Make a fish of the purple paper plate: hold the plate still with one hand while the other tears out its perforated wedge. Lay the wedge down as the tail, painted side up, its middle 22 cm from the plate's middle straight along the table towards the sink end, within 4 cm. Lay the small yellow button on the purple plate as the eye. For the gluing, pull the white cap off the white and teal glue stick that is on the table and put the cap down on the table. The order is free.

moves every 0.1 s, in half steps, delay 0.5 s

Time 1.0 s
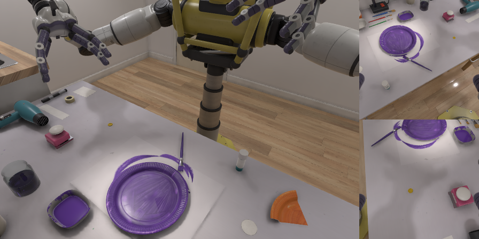C538 R404587447551563442424501435202t529383735i529616735m471616735r471384735e361613584 L559540417426561471459494591202t529617735i529383734m471383734r471617734e698570404

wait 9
R502502498500502500500t500501500i500499500m500499500r500501500 L499502496t500499500i500501500m500501500r500499500
R511508482504508501500t500512500i500488500m500488500r500512500 L492516479508498499500t500488500i500512500m500512500r500488500
R523516461509516502500 L484532458514496497500i500512500m500512500
R535526440511524502500t500510500i500489500m500489500r500511500 L476548437522494496500t500489500i500511500m500511500r500489500
R542530433513528504500t500506499i500490499m500490499r500510499 L472556428524494496500t500494500i500511500m500511500r500489500
R545532426515532503500t500505500i500489500m500489500r500511500 L469562420526492495500t500495500i500511500m500511500r500489500
R548532420515534503500t500506500i500489500m500489500r500511500 L467566415528492495500t500495500i500511500m500511500r500489500
R550534419515534505500t500507500i500488500m500488500r500512500 L467568415528492495500t500493500i500511500m500511500r500489500
R548534422513534506500t500508500i500489500m500489500r500511500e531488409 L467566415526490495500t500492500i500511500m500511500r500489500
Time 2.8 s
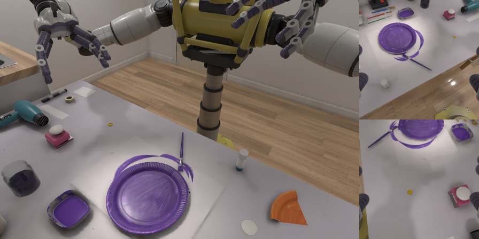C538 R406589443547565441421503439187t529393735i529606735m471606735r471394735e362612581 L557543413427563473458490590188t529607735i529393735m471393735r471607735e697571404

R548534422513534506500t500508500i500489500m500489500r500511500e539492405 L467566415526490495500t500492500i500511500m500511500r500489500
R548534420513534504500t500509500i500489500m500489500r500511500 L468566417526490495500t500492500i500511500m500511500r500489500
R549534417515534503500t500509500i500488500m500488500r500512500 L465568415526490495500t500492500i500512500m500512500r500488500
R548534420515534505500t500509500i500488500m500488500r500512500 L467566415524488496500t500491500i500512500m500512500r500488500
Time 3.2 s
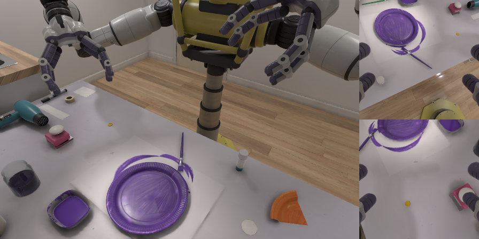C538 R414596428533573440409508459168t529401735i529594735m471594735r471406735e364610567 L551556398431571483454475585168t529600735i529406735m471406735r471594735e693579401

R548532420513534506500t500509500i500488500m500488500r500512500 L465566415524488496500t500491500i500512500m500512500r500488500
R547534418513534506500t500510500i500488500m500488500r500512500 L467568415526488495500t500490500i500512500m500512500r500488500
R547536418513534506500t500510500i500488500m500488500r500512500 L467568415526490495500t500490500i500512500m500512500r500488500
R549534417513534506500t500510500i500488500m500488500r500512500e587474400 L465566413523490494500t500490500i500512500m500512500r500488500
